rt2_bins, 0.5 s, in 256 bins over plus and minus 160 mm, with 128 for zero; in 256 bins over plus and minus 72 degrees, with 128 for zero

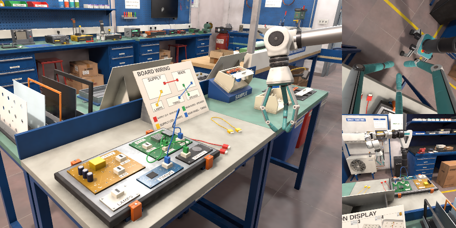R 328 -484 1017, -25 17 -95, 8 98 16, 29, tips 0 -21 200, 18 10 199, -18 11 199. Base. Camera 206 396 1377, 50 -78 -37, -84 -55 2

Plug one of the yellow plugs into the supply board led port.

0 91 50 110 138 143 117 213 128 128 128 128 128 128 128 128 128 128 128 128
